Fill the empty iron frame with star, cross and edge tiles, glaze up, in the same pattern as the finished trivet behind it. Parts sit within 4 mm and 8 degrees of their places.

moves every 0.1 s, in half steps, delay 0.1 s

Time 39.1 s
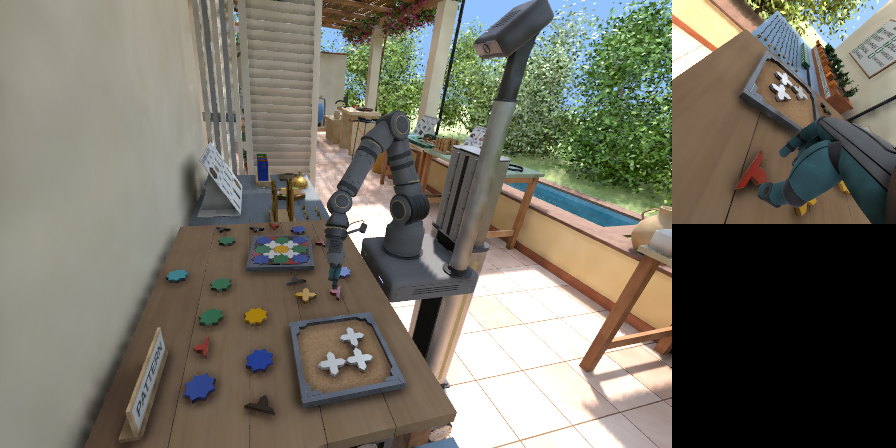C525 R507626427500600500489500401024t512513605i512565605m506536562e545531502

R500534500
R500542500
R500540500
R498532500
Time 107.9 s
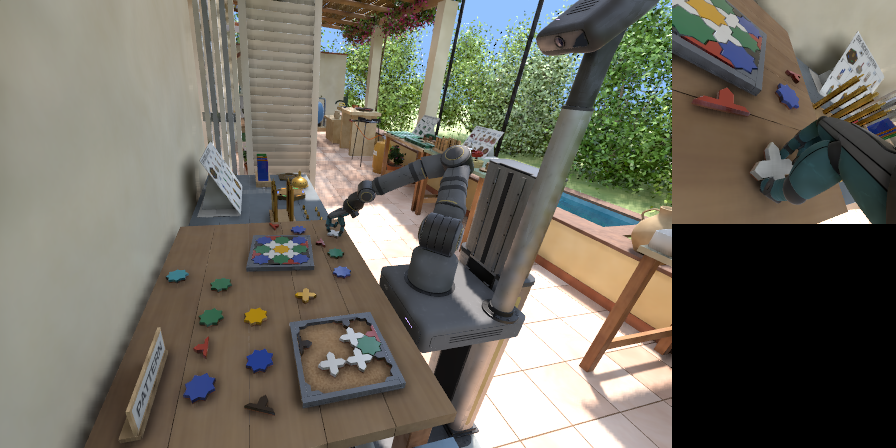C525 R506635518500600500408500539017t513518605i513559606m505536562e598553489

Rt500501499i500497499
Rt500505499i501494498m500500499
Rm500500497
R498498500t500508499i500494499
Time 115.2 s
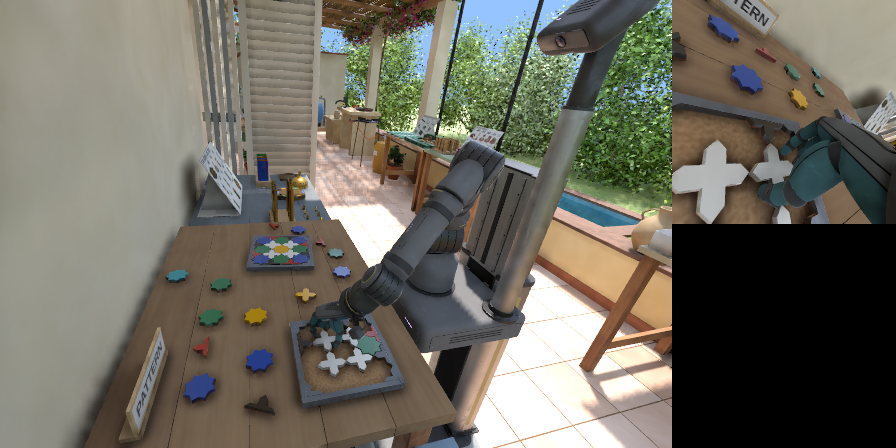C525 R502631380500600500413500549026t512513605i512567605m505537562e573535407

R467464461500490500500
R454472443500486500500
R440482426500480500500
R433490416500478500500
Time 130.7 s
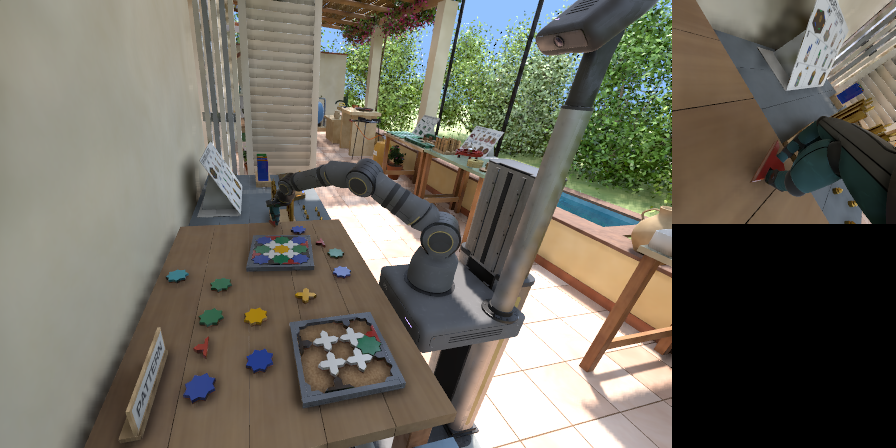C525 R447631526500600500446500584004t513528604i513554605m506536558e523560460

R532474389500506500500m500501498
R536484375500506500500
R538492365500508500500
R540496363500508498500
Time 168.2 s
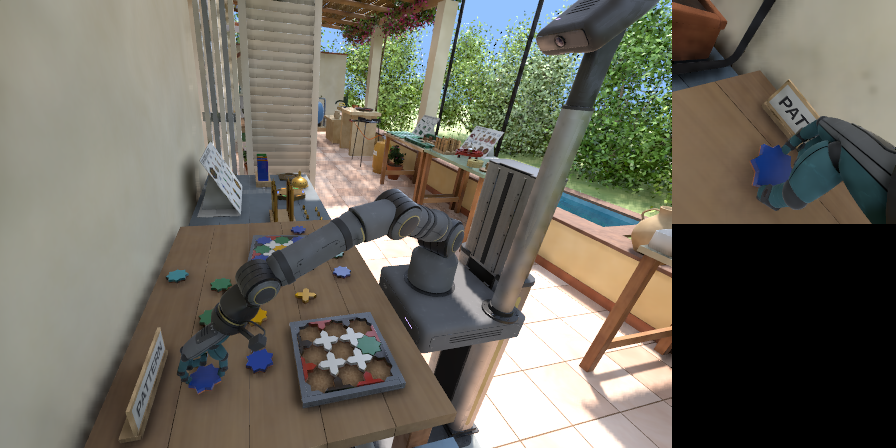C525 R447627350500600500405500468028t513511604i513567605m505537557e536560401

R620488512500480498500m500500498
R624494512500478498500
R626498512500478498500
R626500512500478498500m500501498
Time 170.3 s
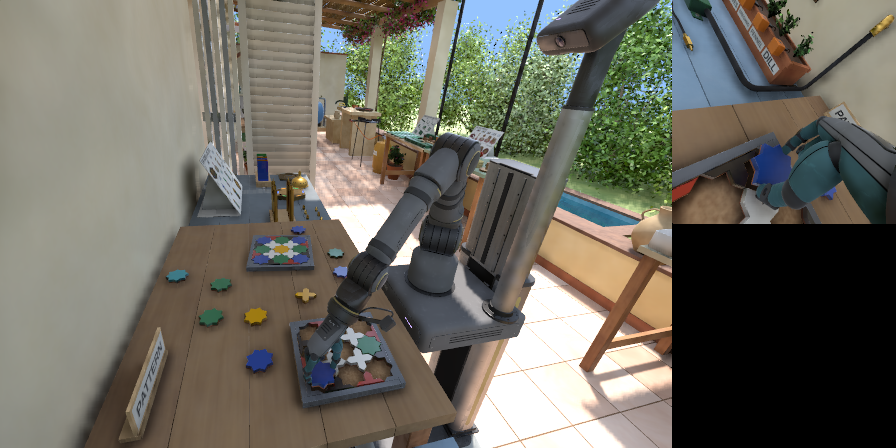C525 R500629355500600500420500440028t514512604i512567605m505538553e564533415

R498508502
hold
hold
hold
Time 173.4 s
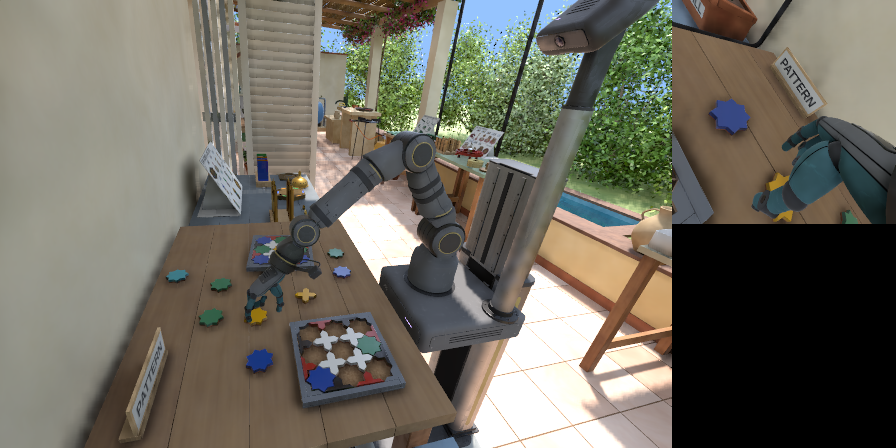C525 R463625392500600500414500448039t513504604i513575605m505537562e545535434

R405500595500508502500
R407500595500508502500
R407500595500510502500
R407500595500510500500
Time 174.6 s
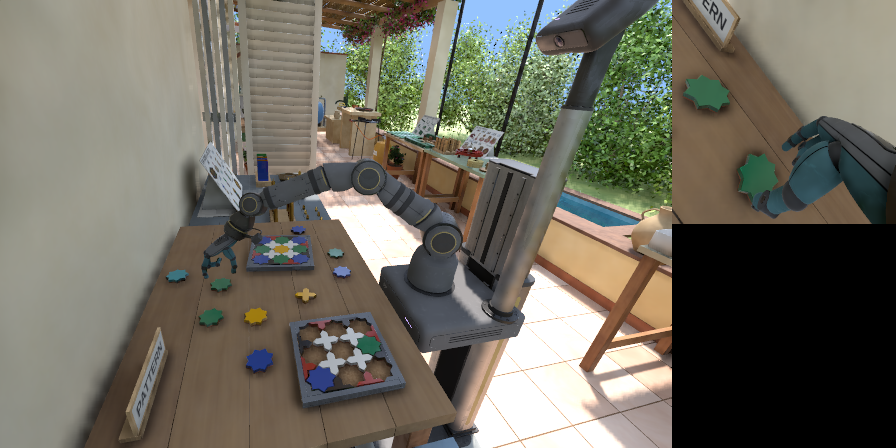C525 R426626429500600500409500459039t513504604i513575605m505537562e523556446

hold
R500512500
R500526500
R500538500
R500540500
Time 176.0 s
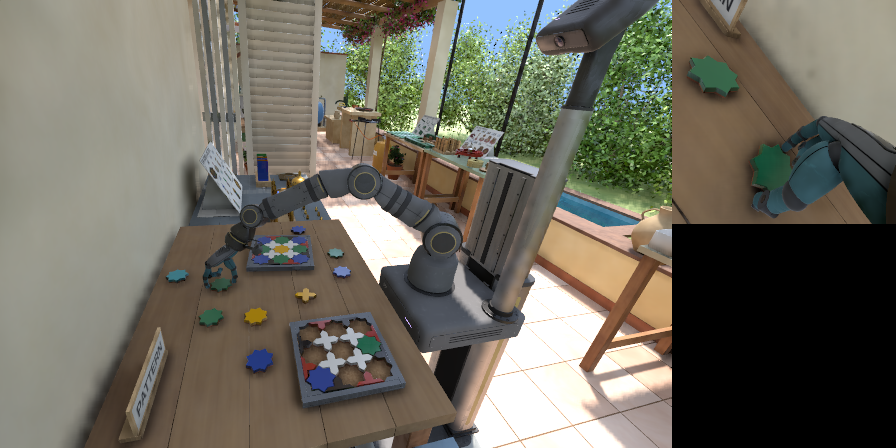C525 R426635429500600500409500459037t513505604i513573605m505537562e521559447

Rt500504500i500495500
Rt500504500i500495500
Rt500504500i500495500
Rt500504500i499500500
Rt500503500i500497500
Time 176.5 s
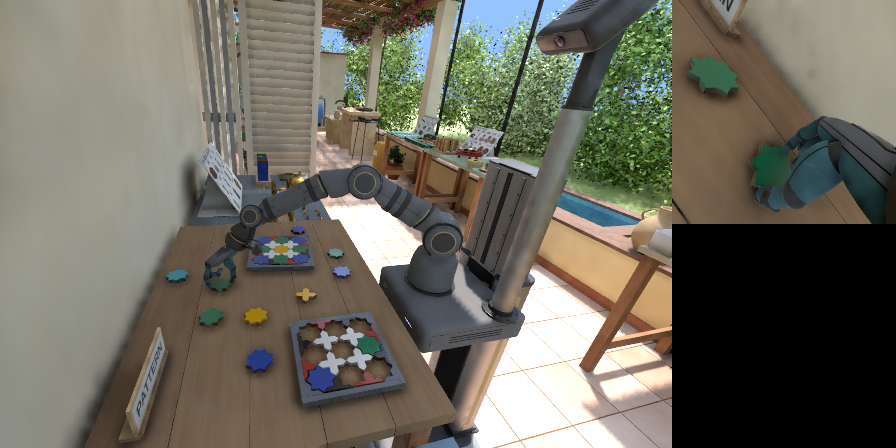C525 R426635429500600500409500459030t513510604i513568605m505537562e521559447

Rt500507499i500492499m500500498
R500500500i501491499m500500497
R500498500t500508499i501490499
R500484500t500509499m500500497
R504470498500498500500m500500497
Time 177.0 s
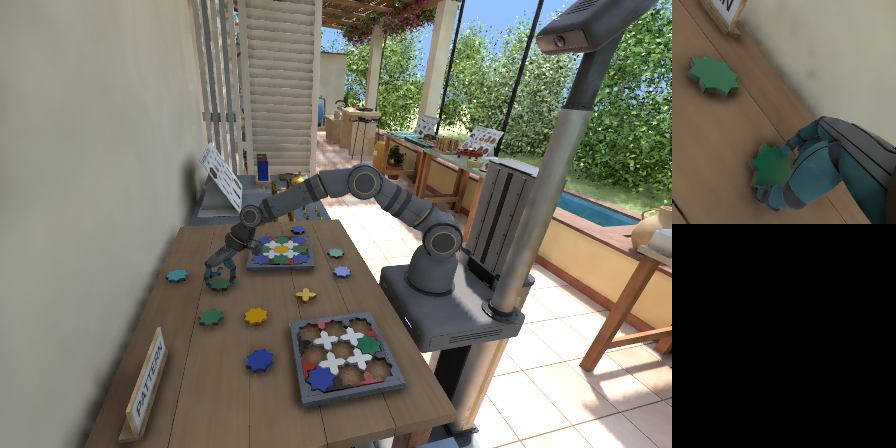C525 R426635429500600500409500459028t513511604i513566605m505537559e521559447

R520456491500492500500
R541452481500486500500
R569458466500476500500m500500497
R593468455500468500500
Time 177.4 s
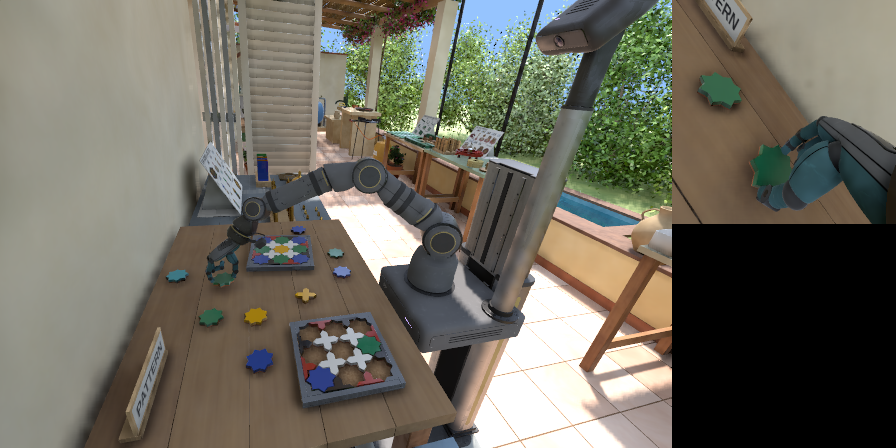C525 R429628427500600500411500454028t513511604i513566605m505537557e524555448

R612480445500460500500
R624488440500456498500m500501498e564440514
R628496436500454498500
R630498434500454498500
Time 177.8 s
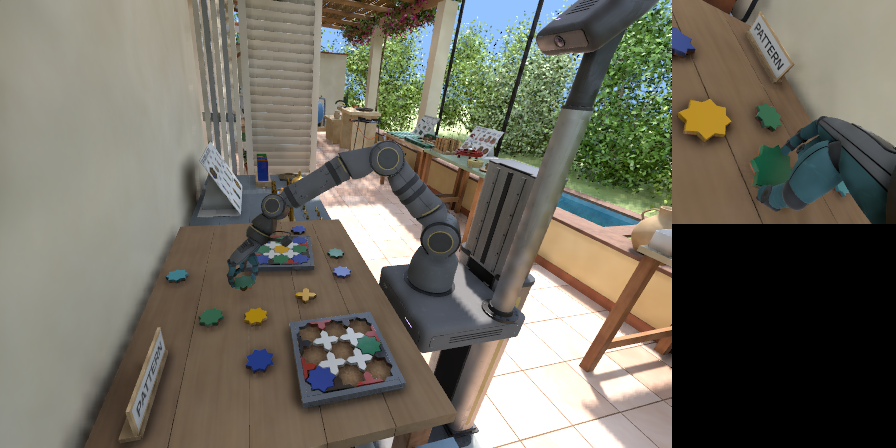C525 R447625418499600500423500436028t513511604i513566605m505537554e533544450

R630500436500454498500
R632500436500454498500
R632500436500452498500
R632500436500452498500
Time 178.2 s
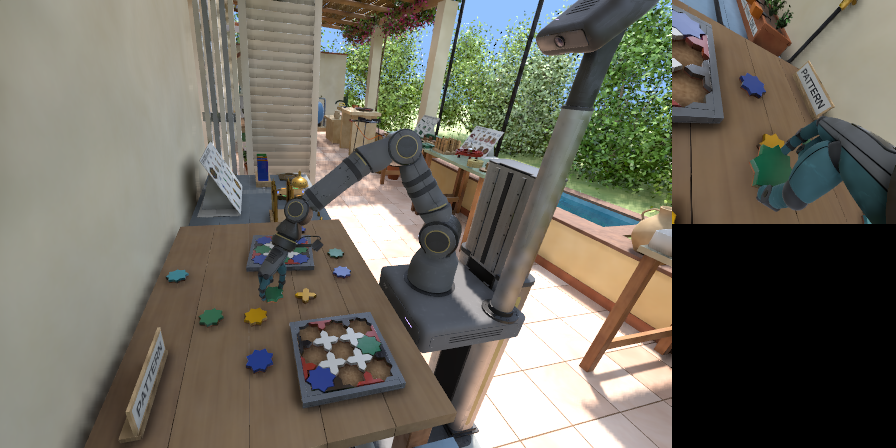C525 R469625408499600500442500419028t512511604i513566605m505538553e543537452

R630500436500452498500
R630500436498454498500
R624506438498456498500
R616512444498458498500
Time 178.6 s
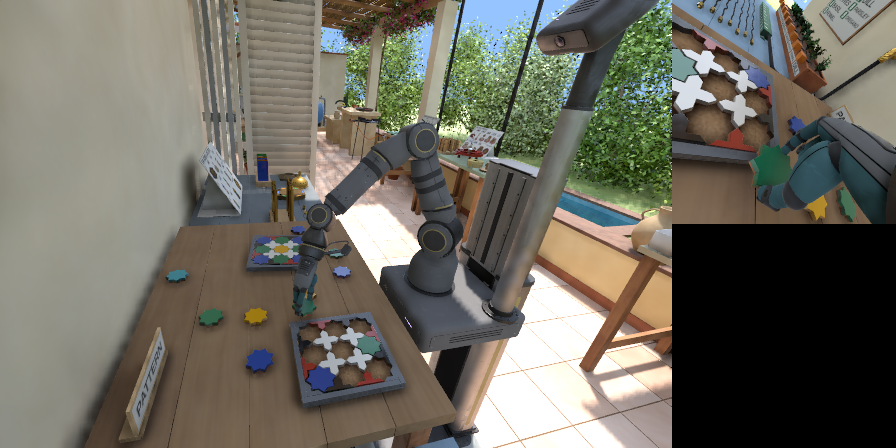C525 R490625397499600500465500406028t512511604i513566605m505538553e552532450

R596514453500466498500
R575514464500474498500
R545510477500484498500
R522506491
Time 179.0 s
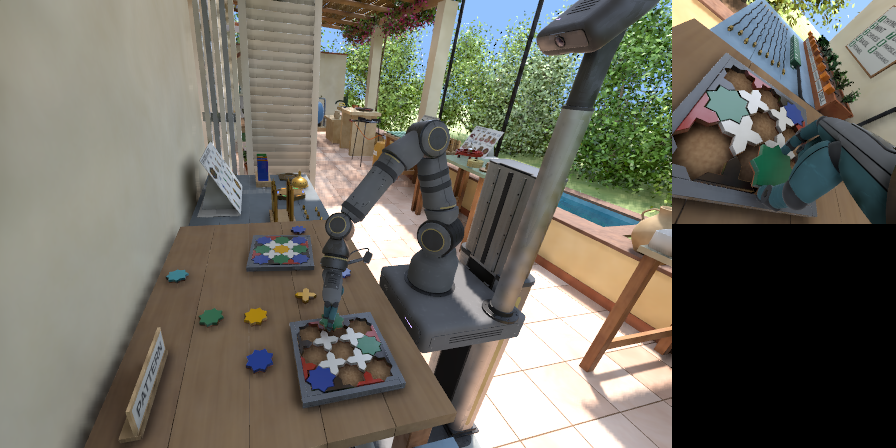C525 R506627390499600501484500401028t512511604i513566605m505538553e558530448

hold
hold
hold
R498500500
R498502500
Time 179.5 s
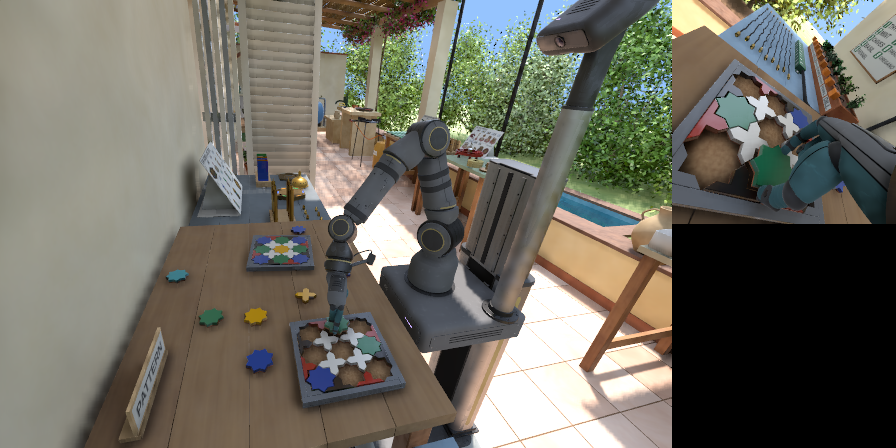C525 R508628389500600500486500401028t512511604i513566605m505538553e558530448

R498508500
R498510502
R498512502
R498510502
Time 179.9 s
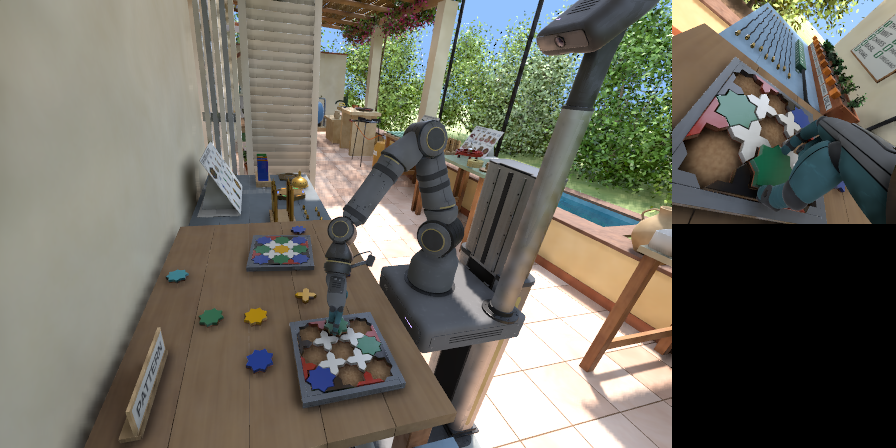C525 R508629389500600500486500401028t512511604i513566605m505538553e557530448

R500506500
hold
hold
hold
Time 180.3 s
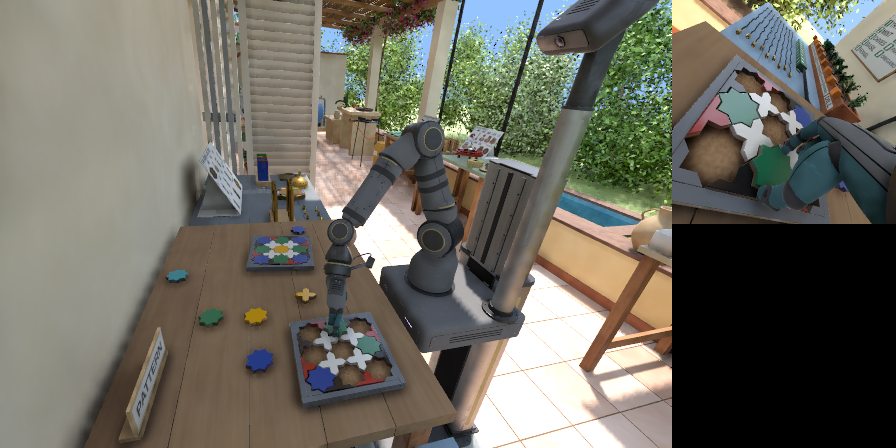C525 R508630389500600500486500401028t512511604i513566605m505538553e555531449

Rt501507500i500493500
Rt500502500i500498500
Rt500499500i500501500
Rt500499500i500501500
Rt500498500i500502500
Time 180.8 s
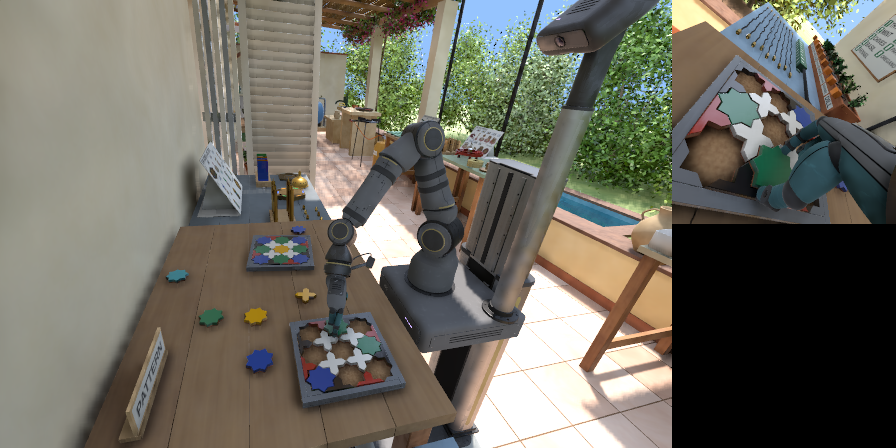C525 R508630389500600500486500401030t513510604i513567606m505538553e555531449

Rt500498500i500503500
Rt500494500i500507500m500500501
Rt500495500i500508500m500499505
Rt500497500m500500505
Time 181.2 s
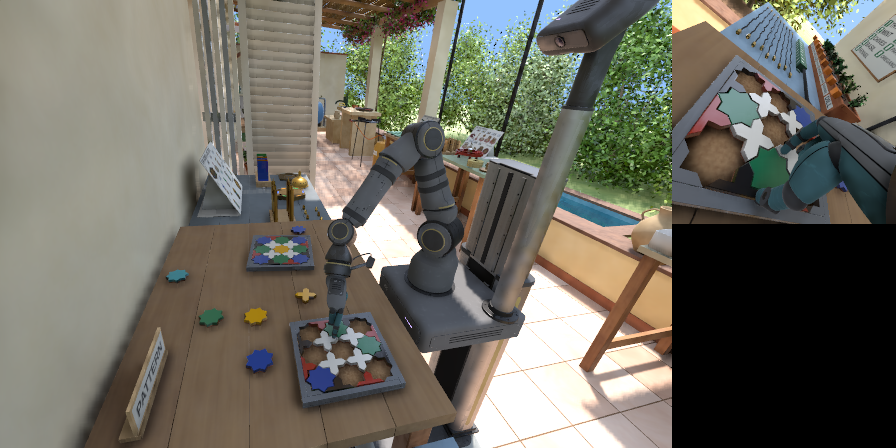C525 R508630389500600500486500401034t512507604i513571606m505538553e555531449

Ri500501500m500500505
R498498502m500500505
R498486502
R496472502500502500500
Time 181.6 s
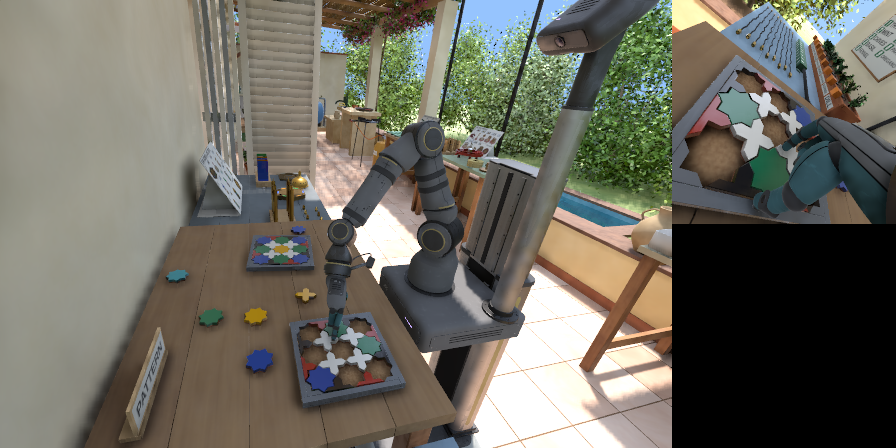C525 R508630389500600500486500401039t512504604i513575606m505537559e555531449

R480470503500506500500m500500501
R460476509500510500500
R430486514500516500500
R405490521500520500500
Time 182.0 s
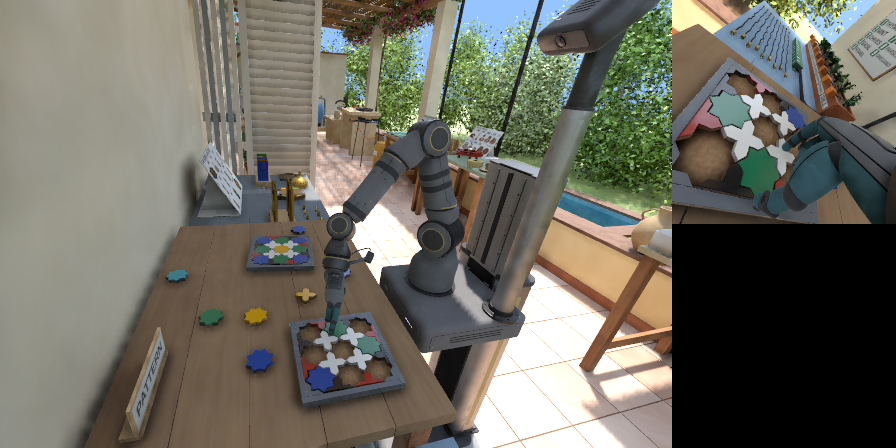C525 R505626389500600500483500401039t512504604i513575606m505537562e558530447

R387494524500524500500
R375498526500528500500
R371500528500530500500
R369500528500530502500
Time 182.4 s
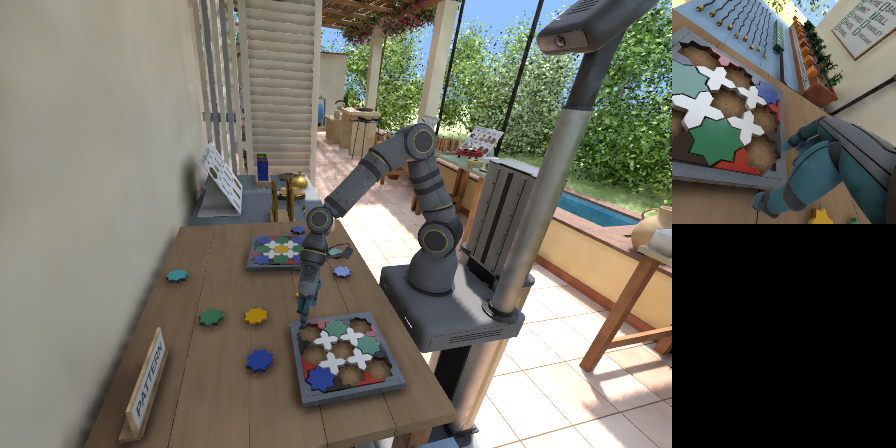C525 R488625393501600500471500404039t512504604i513575606m505537562e549533450

R373502526500528502500
R381506524500526502500
R401508521500522502500
R423508516500518502500
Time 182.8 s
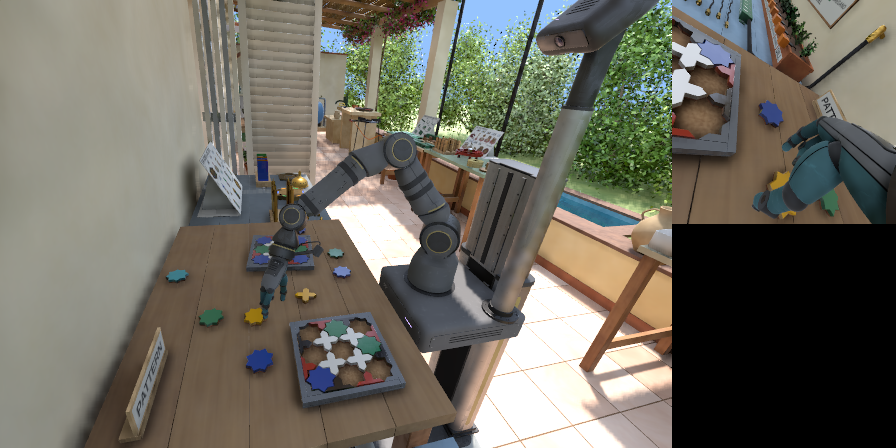C525 R467625397501600500456500410039t512504604i513575606m505537562e538540450

R454506511
hold
hold
hold
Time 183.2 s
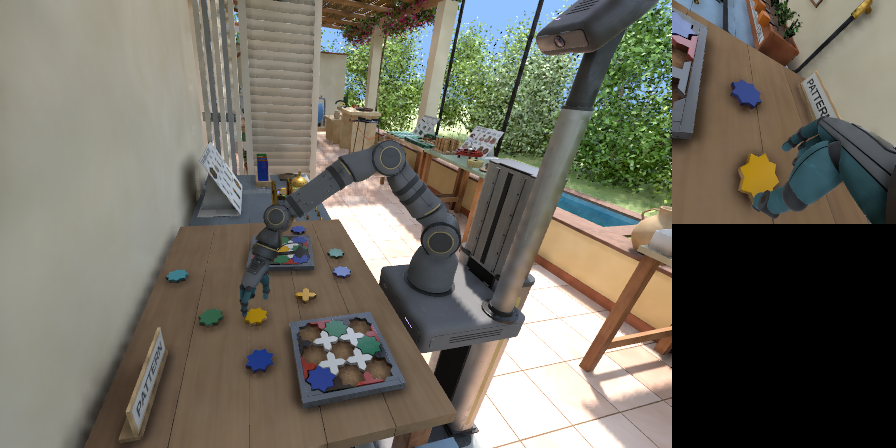C525 R457627399500600500449500414039t512504604i513575606m505537562e533544449

hold
R500512500
R500524500
R500536500
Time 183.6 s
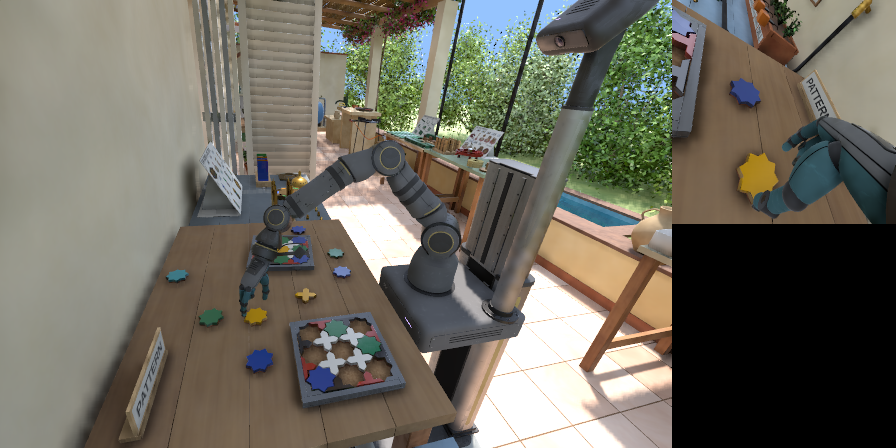C525 R457627399500600500449500414039t512504604i513575606m505537562e533544449

R500538500
R500534500
R500526500
hold
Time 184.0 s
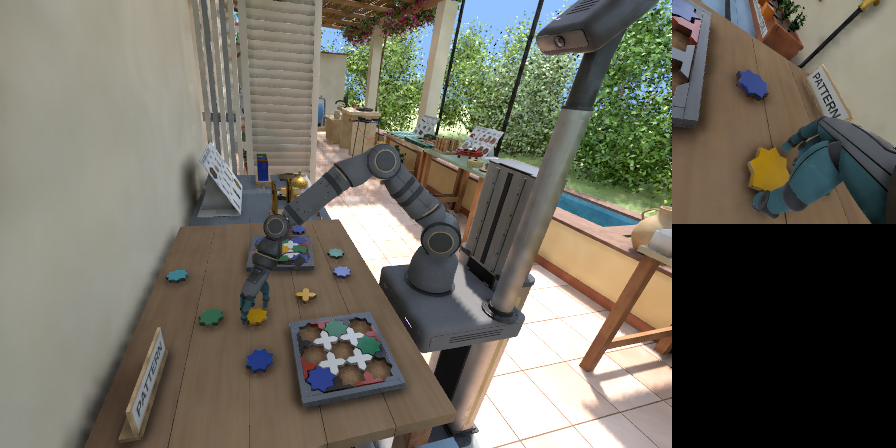C525 R457633399500600500449500414039t512504604i513575606m505537562e531547449

R500508502
hold
R500500502
hold
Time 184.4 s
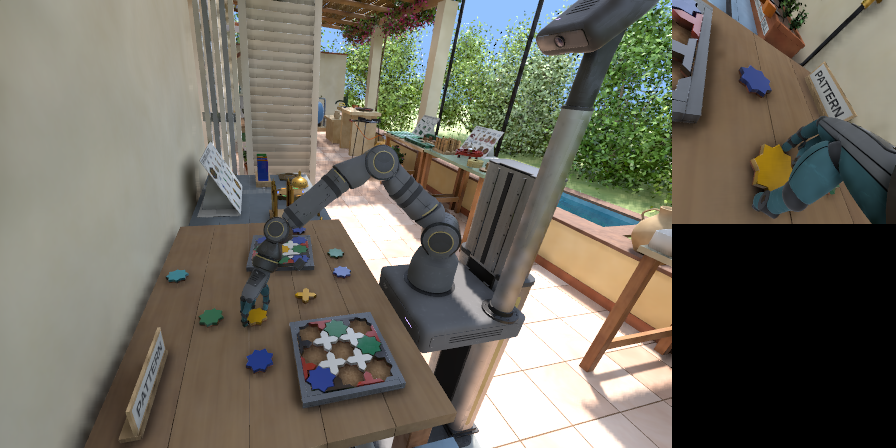C525 R457635399500600500449500414039t512504604i513575606m505537562e530548450

hold
Rt500505500i500496500
hold
Rt500505500
Rt500504500i500496500
Rt500504500i500496500
Rt500504500i500496500
Rt500499500i500496500
Rt500503500
Rt501507499i501493499m500500498
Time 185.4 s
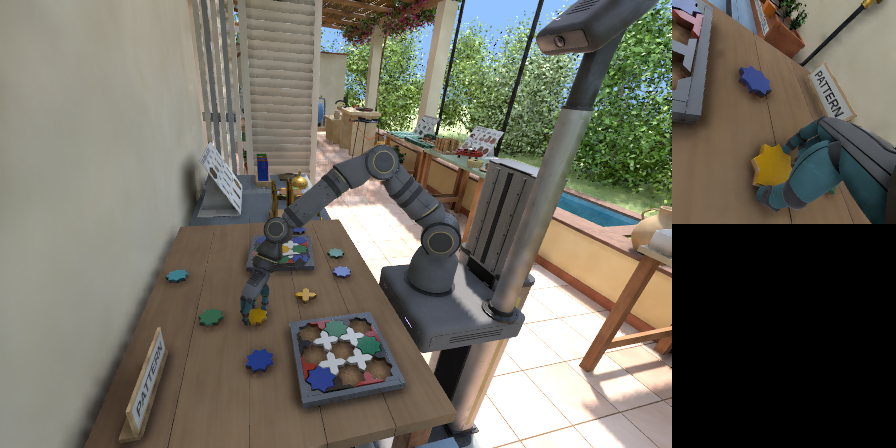C525 R457635399500600500449500414030t512510604i513568606m505537562e530548450

Rt501509499m500500497
R500492500t501510499i501492499
R500478500m500500497
R508462496i500491499
R524452489500496500500m500500497
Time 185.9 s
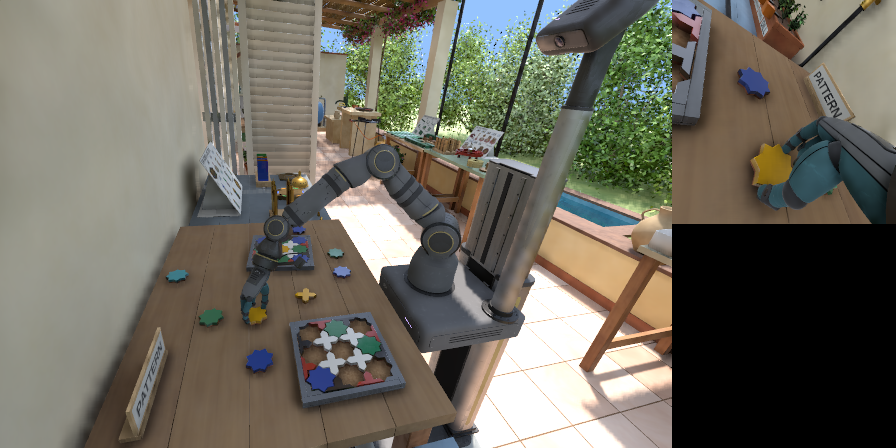C525 R457633399500600500449500414028t513512604i513567605m505537558e530547450

R549454478500490500500
R573464466500484500500
R591476457500480498500m500500498
R606486451500478498500
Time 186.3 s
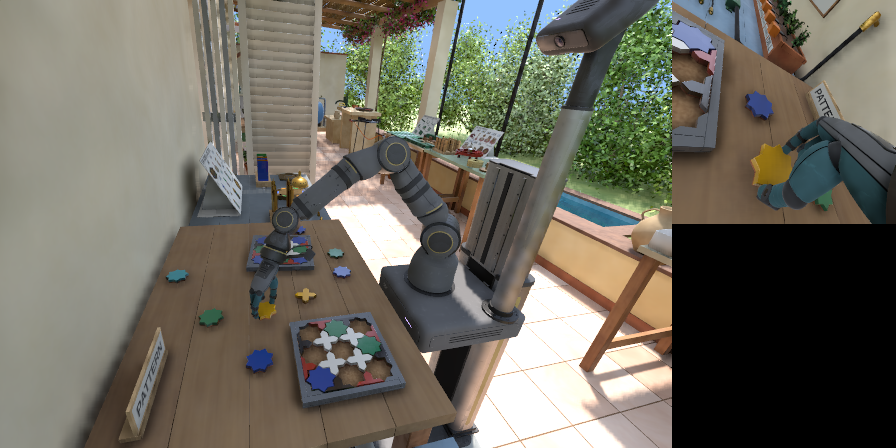C525 R466626395499600500454500411028t513512604i512567605m505537556e536542449

R612492447500476498500
R616496448500476500500t500509499m500501498
R616498448500474500500
R616500448500476498500
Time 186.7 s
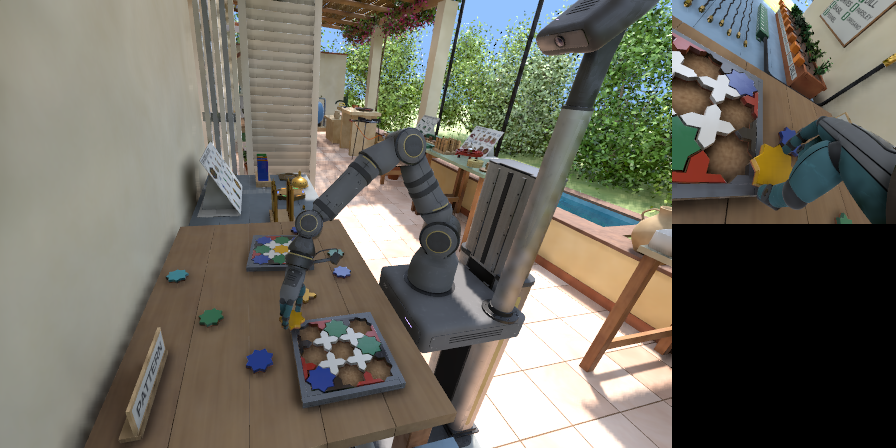C525 R484625386499600500466500406028t513512604i512567605m505538554e544536448

R614504448500476498500
R608510449500478498500
R593514457500478500500
R575514466500482498500
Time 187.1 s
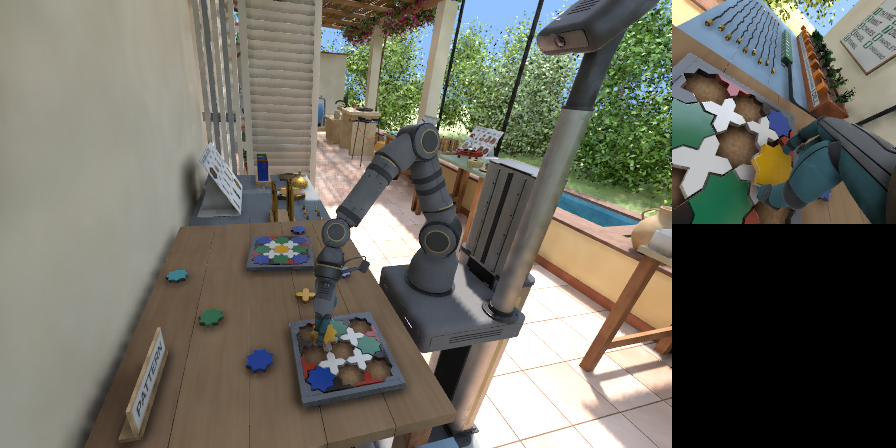C525 R503626378499600500479500402028t513512604i512567605m505538553e551532446

R553510476
R528506487
hold
R502500500498498500500
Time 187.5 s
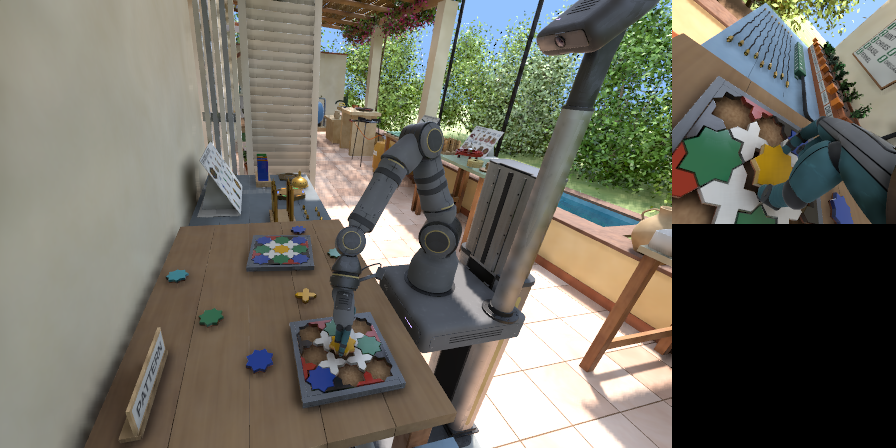C525 R511628374500600501485501401028t513512604i512567605m505538553e553531445

hold
hold
hold
R498502502500502500500
R498504502500504500500
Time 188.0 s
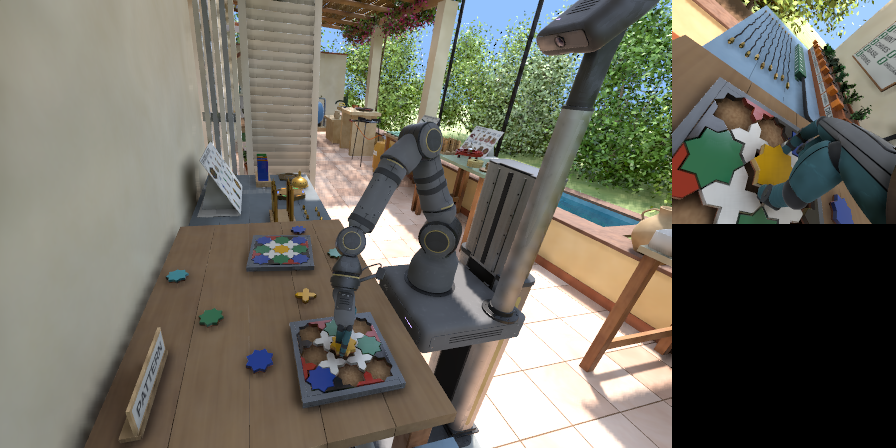C525 R512628374500600500486500401028t513512604i512567605m505538553e553531445

R498508502
R498510502
R498512502
R500510502
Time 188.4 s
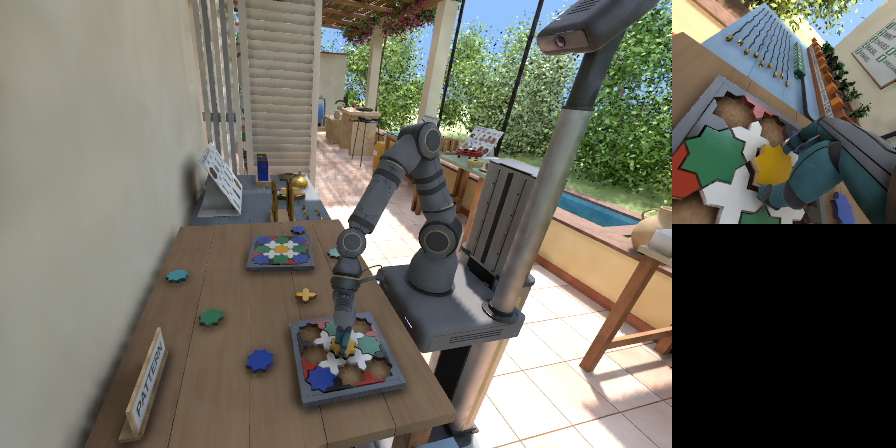C525 R511629374500600500484500401028t513512604i512567605m505538553e552531445

hold
hold
hold
R498500500t500507500i501493500
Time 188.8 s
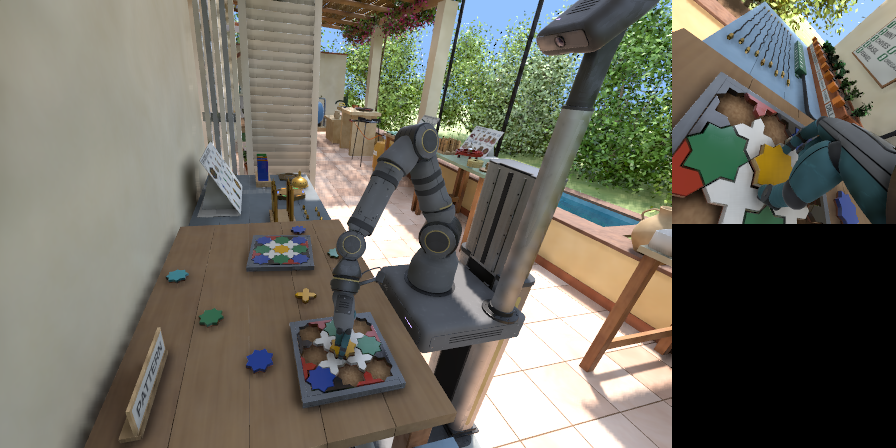C525 R511630374500600500484500401028t513512604i512567605m505538553e551532446

Rt500502500i500498500
Rt500499500i500501500
Rt500499500
Rt500498500i500502500
